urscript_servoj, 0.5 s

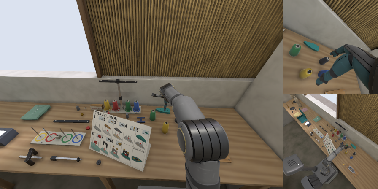R joints -20 19 -16 91 -24 42 50, 575 9 1083, 0 0 -100, 87 -50 0, 81, tips 13 -8 104, 17 83 106, 3 88 106. Torso joints 584. Base. Camera 27 160 1575, 80 3 -59, 4 -100 0
servoj([-0.3546, 0.3381, -0.2838, 1.5916, -0.4103, 0.7280, 0.8719])
rq_move(0)
set_thumb([0.013, -0.008, 0.104])
set_index([0.017, 0.083, 0.106])
set_middle([0.003, 0.088, 0.106])
set_torso([0.584])
set_base([0.000, 0.000, 0.0000])

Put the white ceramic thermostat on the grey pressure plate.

set_thumb([0.013, -0.009, 0.104])
set_index([0.018, 0.087, 0.105])
set_base([0.000, 0.059, 0.0000])
